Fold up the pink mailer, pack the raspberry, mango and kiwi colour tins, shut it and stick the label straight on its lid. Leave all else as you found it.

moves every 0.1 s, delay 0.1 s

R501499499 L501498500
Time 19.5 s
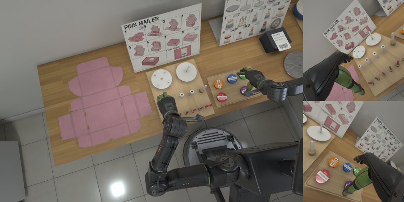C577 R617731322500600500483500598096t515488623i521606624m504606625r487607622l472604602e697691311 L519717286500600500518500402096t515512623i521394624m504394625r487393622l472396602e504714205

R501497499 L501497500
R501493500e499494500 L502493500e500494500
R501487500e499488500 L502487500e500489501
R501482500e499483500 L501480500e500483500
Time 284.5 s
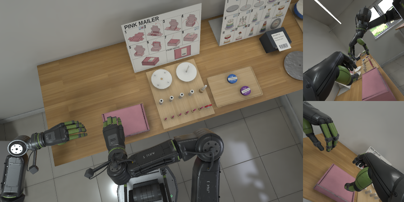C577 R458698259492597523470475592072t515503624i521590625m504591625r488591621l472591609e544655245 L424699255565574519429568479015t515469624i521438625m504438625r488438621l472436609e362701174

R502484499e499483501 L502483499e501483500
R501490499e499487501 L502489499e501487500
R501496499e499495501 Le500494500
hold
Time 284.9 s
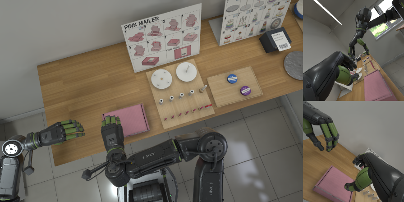C577 R458694259492597523470475592072t515503624i521590625m504591625r488591621l472591609e544650245 L424694255565574519429568479015t515469624i521438625m504438625r488438621l472436609e362695173

hold
hold
hold
R506485500501500500500t500501500i500499500m500499500r500499500l500501500 L501487498500496500500r500499500l500499500
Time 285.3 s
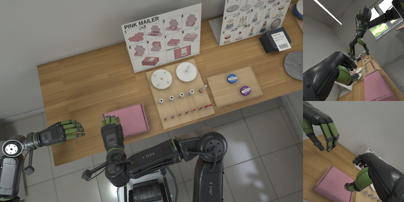C577 R458694258492597523470475592072t515503624i521590625m504591625r488591621l472591609e544650245 L424694255565574519429568479015t515469624i521438625m504438625r488438621l472436609e362695173

R512474501502500500500r500497500l500499500 L500478498500492500500t500501500i500499500m500499500
R520479502503499501500t500505500i500497500m500498500 L499481496499487501500r500499500
R526492503505498502500i500495500m500495500r500496500l500496501 L499491495499484501500i500499500m500498500r500498500l500499500
R529499505506499502500t500501500i500499500m500499500 L499497495499483501500t500501500
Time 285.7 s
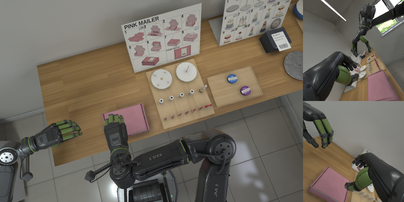C577 R465686260491596528469470590065t515507624i521587625m504588625r488587621l472589609e553648243 L423688254560575529434567466017t515469624i521437625m504437625r488437621l472435609e359691166

R530501506505499502500t500505500i500497500m500498500r500495500l500495500e532505494 L499498496498483501500t500502500i500499500m500498500l500498500
R530501506505499502500t500504500i500496500m500495500l500497500 L498499496498482501500r500499500
R530501505505499502500i500497500m500498500r500496500l500497500 L499498496499482501500i500498500r500499500l500498500
R530501504505499502500t500503500i500496500m500496500r500497500l500498500 L499499496499482501500r500499500
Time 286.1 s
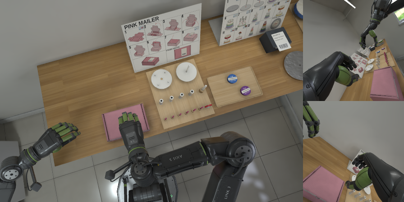C577 R476687263488593534469463588058t515511624i521584625m504584625r488583621l473584609e564650241 L421688254550576541443564449020t515471624i521436625m504435625r488435621l472433609e356687157

R530501505506499502500t500501500i500499500m500499500r500496500l500496500 L499499496499482501500t500501500i500498500m500499500r500498500l500499500
R529501505505499502500t500506500i500496500m500498500 L500499495499483501500
R528501505505499501500t500504500i500495500m500495500r500495500l500496500e532509484 L501499495498484501500t500502500i500499500m500498500l500499500
R528501505505499501500t500504500l500496500e532510482 L500500496498484501500r500499500
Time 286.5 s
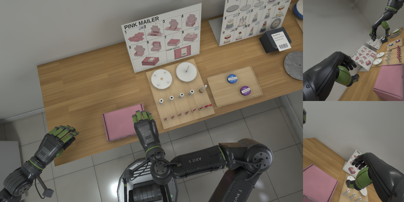C577 R490688266484589542468455583049t515516624i521579625m504581625r488578621l473580609e582656234 L420688252535578551459562433023t515472624i521434625m504434625r488433621l472432609e354679148

R528500505505499502500t500504500i500495500m500495500r500495500l500496500e533512479 L500501496498483501500t500502500i500499500m500498500r500499500l500498500
R529500505503498502500i501495500m500495500l500496500e533513475 L500501497498482502500r500499500
R530500505t500504500i501495500m500496500r500496500l500496500e531511473 L499500498499482502500t500502500i500498500m500499500r500498500l500498500
R530500506500497501500t499504500i500495500m500496500r500496500l500496500e532511469 L499499498499482501500r500499500
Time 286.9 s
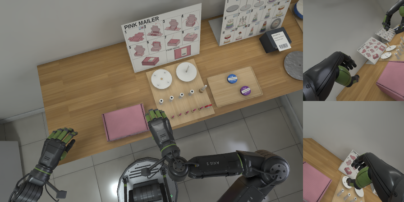C577 R501688268481587546468450581040t516519624i521574625m504575625r488573621l473575609e594660227 L419689252521580556475560424026t515474624i521433625m504432625r488432622l472430609e354679148

R529501506501496501500t499504500m500496500 L499499498498481501500i500498500m500499500r500499500l500498500
R521500504501497501500t500501500i500499500m499500500 L498499498496483501500r500499500
R509500501t501506499i500497500m500499500 L497499499492485501500
Rt500501500i500499500m500501500 L498499499493490501500
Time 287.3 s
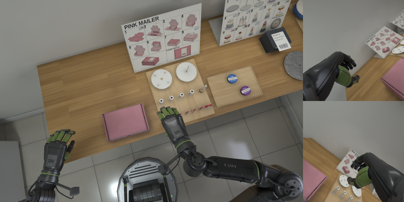C577 R511689271478586546465449579032t515524624i521569625m504572625r488570621l473572609e606665214 L417689251503584554498554416029t515475624i521431625m504431625r488430622l472428609e356682159

Rt500506499i500497500m500498500
R500498499t500499500i500501500m500497500
L500499498500500500500
hold
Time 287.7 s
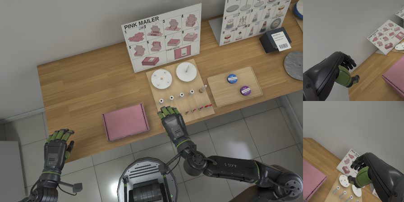C577 R511689271478586545465450579028t515526624i521568625m504570625r488570621l473572609e606665214 L417689251501585552501552415029t515475624i521431625m504431625r488430622l472428609e356682161

hold
hold
R499499499 L500499499
hold
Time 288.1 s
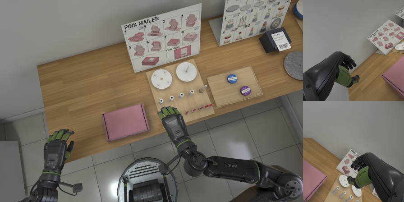C577 R511689271478586545465450579029t515525624i521569625m504569625r488570621l473572609e606665214 L417689251501585552501552414029t515475624i521431625m504431625r488430622l472428609e356682161

hold
hold
hold
L500499499 B500497500
B501492501
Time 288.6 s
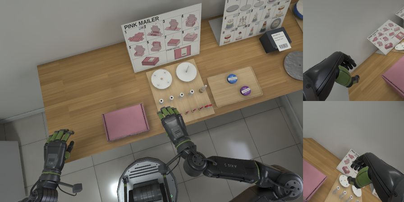C577 R511689271478586545465450579029t515525624i521569625m504569625r488570621l473572609e606665214 L417689251501585552501552415029t515475624i521431625m504431625r488430622l472428609e356682161

B502487501
B502482501
B502477501
B503473502
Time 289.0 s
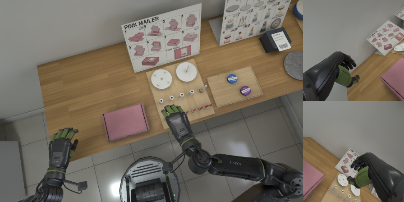C577 R517689274478586545464450579029t515525624i521569625m504569625r488570621l473572609e613665217 L424689253501585552501552415029t515475624i521431625m504431625r488430622l472428609e364682163

B504469502
B504465502
B504460502
B505456503
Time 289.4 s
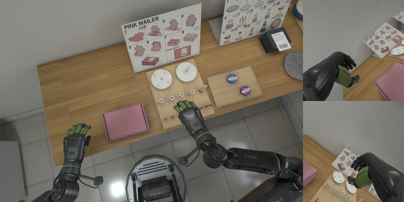C577 R529689278478586545464450578029t515525624i521569625m504569625r488570621l473572609e623665221 L435689257501585552502552415029t515475624i521431625m504431625r488430622l472428609e374682166

B506452503
B506449503
B506447503
B507444504
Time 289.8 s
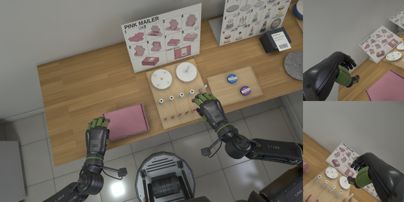C577 R552689286477586545463450578029t515525624i521569625m504569625r488570621l473572609e648665232 L458689264501585552503552415029t515475624i521431625m504431625r488430622l472428609e399682173

B507441504
B507438504
B507436504
B508434504
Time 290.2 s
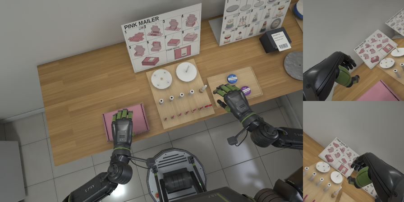C577 R572689294477586545462450578029t515525624i521569625m504569625r488570621l473572609e666665240 L479689272500585552504552415029t515475624i521431625m504431625r488430622l472428609e418682179

B508433504
B508433504
B508432504
B508432504
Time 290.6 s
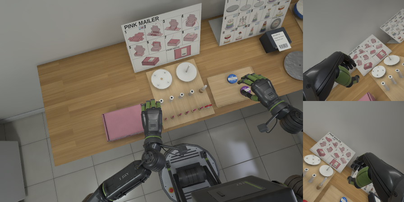C577 R602689307476586544461450577029t515525624i521569625m504569625r488570621l473572609e699665255 L509689283499585552505552415029t515475624i521431625m504431625r488430622l472428609e452682190

B507432504
B507433504
B508434504
B508435504
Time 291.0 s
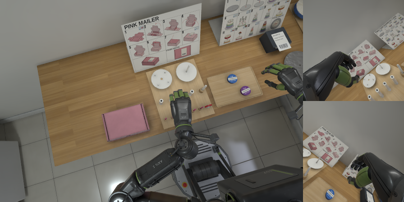C577 R629689318475586544460449577029t515525624i521569625m504569625r488570621l473572609e726665267 L536689292498585552506552415029t515475624i521431625m504431625r488430622l472428609e480682199

B507436504
B507437504
R500499498 B507440504
B507443504
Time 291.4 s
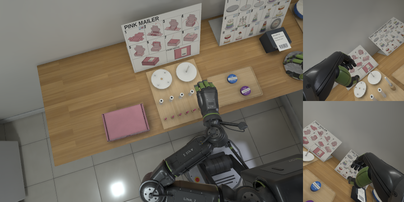C577 R653689329475586544459450576029t515525624i521569625m504569625r488570621l473572609e751665279 L561689302498585552507552415029t515475624i521431625m504431625r488430622l472428609e506682208

B507446503
B506449503
B505452503
B505456503
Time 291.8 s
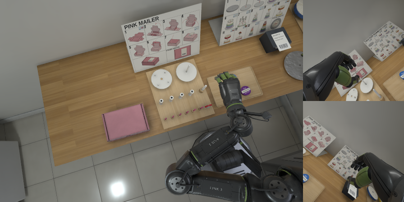C577 R671689337474586544459450576029t515525624i521569625m504569625r488570621l473572609e767665286 L578689310497586552508552415029t515475624i521431625m504431625r488430622l472428609e522682214

B505460502
B504464502
B503468502
B503472502
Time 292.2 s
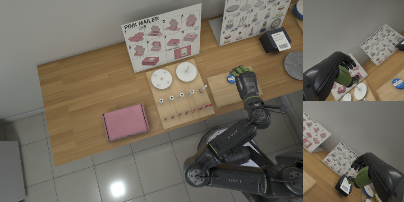C577 R687689344474586543458450576029t515525624i521569625m504569625r488570621l473572609e786665296 L595689316497585552508552415029t515475624i521431625m504431625r488430622l472428609e542682221

B503477502
B502482501
B501486501
B501491501
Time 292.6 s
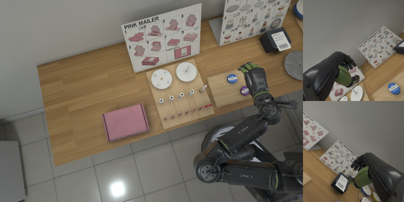C577 R694689348474586543458450575029t515525624i521569625m504569625r488570621l473572609e792665299 L602689319497585552509552415029t515475624i521431625m504431625r488430622l472428609e549682224

hold
hold
hold
hold
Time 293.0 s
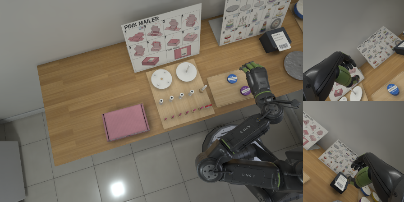C577 R695689348474586543458450575029t515525624i521569625m504569625r488570621l473572609e794665300 L603689319497585552509552415029t515475624i521431625m504431625r488430622l472428609e551682224

hold
hold
R505515508501503503500
R507532516501506507500
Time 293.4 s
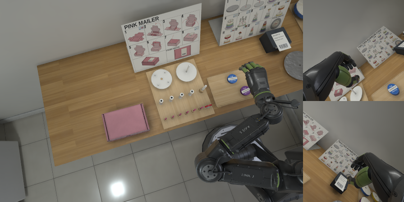C577 R695689348474586544459449575029t515525624i521569625m504569625r488570621l473572609e794665300 L603689319497585552509552415029t515475624i521431625m504431625r488430622l472428609e551682224

R508539519501507508500
R509538519501507508500
R509538518502506508500
R508537518502506508500
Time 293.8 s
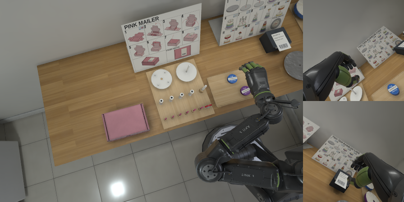C577 R699709358468581549474443578029t515525624i521569625m504569625r488569621l473572609e795676300 L603689320497585552509552415029t515475624i521431625m504431625r488430622l472428609e551682224

R508537519501507508500e495515505
R508535518501507507500e494514506
R505521510501504504500e496511503
Re499503501
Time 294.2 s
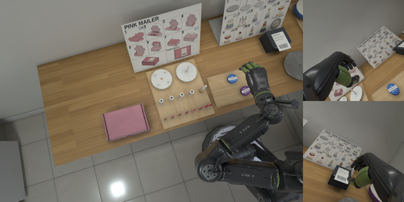C577 R701723366465577553486440579029t515525624i521569625m504569625r488569621l473572609e794682301 L603689320497585552509552415029t515475624i521431625m504431625r488430622l472428609e551682224

hold
hold
hold
hold
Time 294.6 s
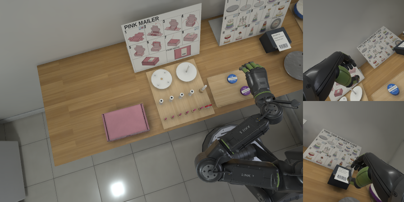C577 R701722366465577553487440579029t515525624i521569625m504569625r488569621l473572609e794681301 L603689319497585552509552415029t515475624i521431625m504431625r488430622l472428609e551682224

R498519502507503502500
R495540504513505504500
R493547504514504505500e477537513
R493541505514504505500e476534512
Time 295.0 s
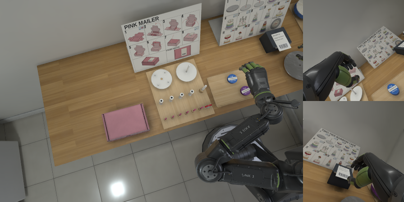C577 R700736368464567565493429570029t515525624i521569625m504569625r488569621l473572609e787692305 L603689320497585552509552415029t515475624i521431625m504431625r488430622l472428609e551682224

R493531508511503504500
R493520513508502503500
R494509516
R495503517
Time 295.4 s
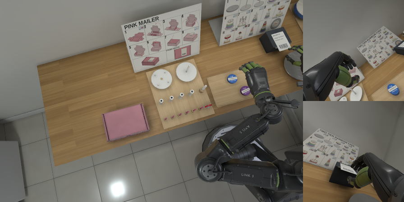C577 R696745374463556574499420560029t515525624i521569625m504569625r488569621l473572609e779702309 L603689319497585552509552415029t515475624i521431625m504431625r488430622l472428609e551682224

R496499517501500500500
R496499515
R497499508
R500498502
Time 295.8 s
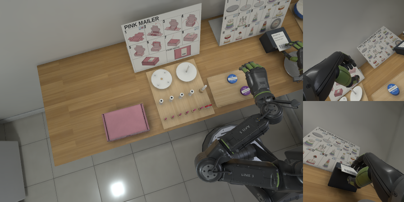C577 R694746380463556574499420560029t515525624i521569625m504569625r488569621l473572609e776702310 L603689320497585552509552415029t515475624i521431625m504431625r488430622l472428609e551682224

hold
Rt500504500i500495500m500496500r500496500l500495500
hold
Ri500495500m500496500r500496500l500495500
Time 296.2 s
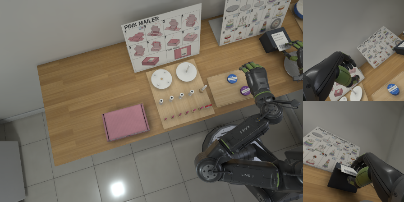C577 R694745380463556574499420560025t515526624i521567625m504567625r488567621l473569609e776702310 L603689319497585552509552415029t515475624i521431625m504431625r488430622l472428609e551682224

Rt500503500i500495500m500496500r500496500l500495500
Rt500503500i500495500m500496500r500496500l500495500
R500499499t500503500i500495500m500496500r500496500l500495500
Rt500503500i500495500m500496500r500496500l500495500
